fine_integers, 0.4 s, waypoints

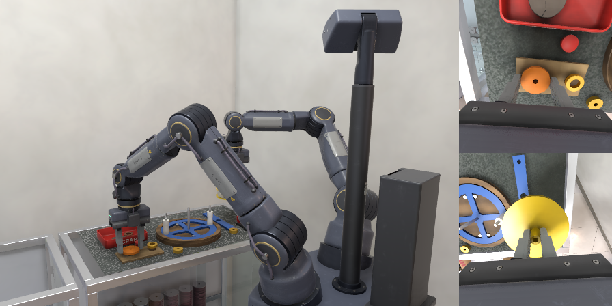R 478 -76 161, 0 0 -100, -23 -97 0, 16. L 505 337 31, 0 0 -100, -23 -97 0, 51. Base. Camera -463 923 516, 68 -71 -18, -72 -70 1
47771,-7561,16111,31188,-3567,10,1646,50469,33698,3116,-31202,3577,25,5085,0,0,0

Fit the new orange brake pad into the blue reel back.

47760,-7562,16171,31200,-3567,16,21,50549,32294,7490,-31175,3578,-9,4093,1,2,-2
